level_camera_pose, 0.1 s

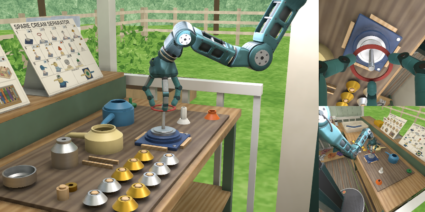R 15 343 1326, 1 100 -1, 91 -1 -41, 65, tips 0 -41 151, 36 21 153, -35 20 153. Base. Camera 491, 0 26 97, 100 0 0
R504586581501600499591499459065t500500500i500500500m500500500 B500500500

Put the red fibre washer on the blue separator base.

R504595582502600499591498459050t500503499i492495498m508496498
